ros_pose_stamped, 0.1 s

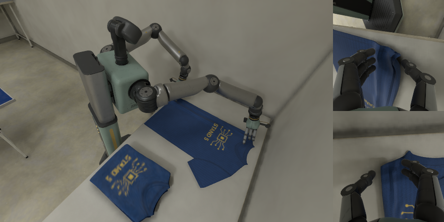R 674 -596 37, 11 -29 -95, -92 -38 1, 60, tips 0 -40 145, 23 38 147, 0 38 146, -23 101 131. L 450 -37 37, -35 -14 -93, 86 35 -38, 60, tips 0 40 145, 23 -38 147, 0 -38 147, -23 -38 147. Base. Camera -225 -767 942, 43 53 -74, 82 -56 7
right_pose: {position: {x: 0.6741, y: -0.5965, z: 0.0373}, orientation: {x: 0.822, y: -0.548, z: 0.125, w: 0.091}}
right_gripper: {position: 0.0605}
right_thumb: {thumb_x: 0.0000, thumb_y: -0.0399, thumb_z: 0.1447}
right_index: {index_x: 0.0230, index_y: 0.0375, index_z: 0.1468}
right_middle: {middle_x: 0.0000, middle_y: 0.0382, middle_z: 0.1463}
right_ring: {ring_x: -0.0230, ring_y: 0.1006, ring_z: 0.1310}
left_pose: {position: {x: 0.4502, y: -0.0367, z: 0.0371}, orientation: {x: -0.547, y: -0.815, z: 0.160, w: 0.108}}
left_gripper: {position: 0.0602}
left_thumb: {thumb_x: 0.0000, thumb_y: 0.0400, thumb_z: 0.1450}
left_index: {index_x: 0.0230, index_y: -0.0381, index_z: 0.1466}
left_middle: {middle_x: 0.0000, middle_y: -0.0379, middle_z: 0.1466}
left_ring: {ring_x: -0.0230, ring_y: -0.0382, ring_z: 0.1468}
base: {forward: 0.0000, left: 0.0000, turn_left: 0.000}

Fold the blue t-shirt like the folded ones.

right_pose: {position: {x: 0.6773, y: -0.5952, z: 0.0408}, orientation: {x: 0.822, y: -0.547, z: 0.125, w: 0.091}}
right_gripper: {position: 0.0603}
right_thumb: {thumb_x: 0.0000, thumb_y: -0.0403, thumb_z: 0.1448}
right_index: {index_x: 0.0230, index_y: 0.0376, index_z: 0.1469}
right_middle: {middle_x: 0.0000, middle_y: 0.0387, middle_z: 0.1465}
right_ring: {ring_x: -0.0230, ring_y: 0.1029, ring_z: 0.1287}
left_pose: {position: {x: 0.4537, y: -0.0355, z: 0.0403}, orientation: {x: -0.547, y: -0.815, z: 0.160, w: 0.108}}
left_gripper: {position: 0.0604}
left_thumb: {thumb_x: 0.0000, thumb_y: 0.0403, thumb_z: 0.1447}
left_index: {index_x: 0.0230, index_y: -0.0386, index_z: 0.1465}
left_middle: {middle_x: 0.0000, middle_y: -0.0380, middle_z: 0.1463}
left_ring: {ring_x: -0.0230, ring_y: -0.0385, ring_z: 0.1466}
base: {forward: 0.0000, left: -0.0001, turn_left: 0.000}
